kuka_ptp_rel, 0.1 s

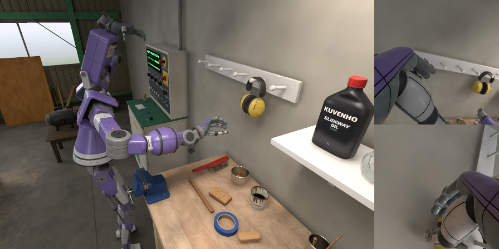R joints 65 89 -67 94 53 13 -42, 543 -490 361, 91 -40 -11, 42 89 19, 26, tips 16 28 124, 21 67 125, 4 70 125, -12 70 122. L joints 135 46 -44 102 -79 91 -83, 270 83 752, 16 -82 -55, -98 -9 -15, 96, tips 15 12 123, 21 -106 124, 4 -106 125, -13 -107 122. Torso joints 542. Camera -7 -1221 861, 38 80 -47, 90 -43 0

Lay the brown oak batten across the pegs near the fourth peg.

R: PTP_REL {A1 -0.40, A2 0.65, A3 0.00, A4 0.71, A5 1.34, A6 -2.55, A7 1.84}
R: GRIP(24.8)
